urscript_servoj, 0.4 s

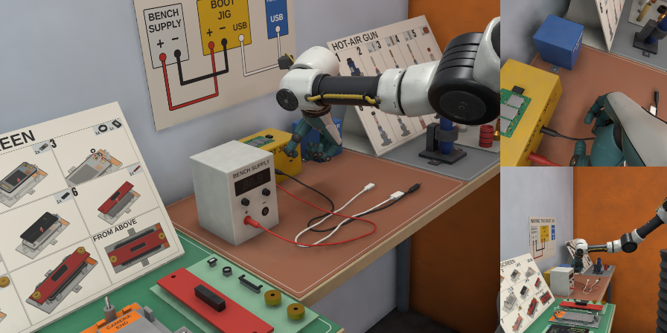R joints 27 39 52 17 -74 116, 453 -647 76, 50 12 -86, -54 -73 -42, 15, tips 17 25 106, 17 68 108, 7 44 74, -10 40 66, -21 39 60. Torso joints 439. Base. Camera 228 352 514, 29 -87 -40, -96 -28 -9
servoj([0.4690, 0.6858, 0.8991, 0.2979, -1.2835, 2.0332])
rq_move(214)
set_thumb([0.017, 0.025, 0.106])
set_index([0.017, 0.068, 0.108])
set_middle([0.007, 0.044, 0.074])
set_ring([-0.010, 0.040, 0.066])
set_little([-0.021, 0.039, 0.060])
set_torso([0.439])
set_base([0.000, 0.000, 0.0000])

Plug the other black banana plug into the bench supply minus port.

servoj([0.2487, 0.7428, 1.1472, 0.2667, -1.4601, 2.3452])
set_index([0.017, 0.069, 0.108])
set_base([0.000, 0.000, 0.0001])
